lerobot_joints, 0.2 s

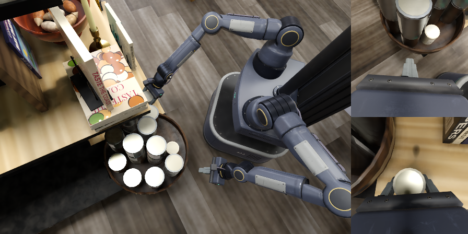R joints -2 100 31 52 108 -21 0, 613 135 20, 32 44 -84, 81 -58 0, 68. L joints 130 56 57 133 28 -14 54, 224 442 140, 57 6 -82, 10 -100 0, 0. Torso joints 105. Camera 394 640 1158, 2 -37 -93, -95 -30 10
{"right_j1.pos": -1.7, "right_j2.pos": 100.4, "right_j3.pos": 31.3, "right_j4.pos": 51.6, "right_j5.pos": 108.2, "right_j6.pos": -21.3, "right_j7.pos": 0.0, "right_grip.pos": 62, "left_j1.pos": 129.7, "left_j2.pos": 56.1, "left_j3.pos": 57.0, "left_j4.pos": 133.3, "left_j5.pos": 28.1, "left_j6.pos": -14.2, "left_j7.pos": 53.5, "left_grip.pos": 0, "t1.pos": 105.5}

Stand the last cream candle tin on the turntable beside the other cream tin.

{"right_j1.pos": -1.8, "right_j2.pos": 100.5, "right_j3.pos": 31.5, "right_j4.pos": 51.4, "right_j5.pos": 108.3, "right_j6.pos": -21.5, "right_j7.pos": -0.2, "right_grip.pos": 53, "left_j1.pos": 129.8, "left_j2.pos": 56.1, "left_j3.pos": 57.0, "left_j4.pos": 133.3, "left_j5.pos": 28.1, "left_j6.pos": -14.2, "left_j7.pos": 53.5, "left_grip.pos": 1, "t1.pos": 105.5}
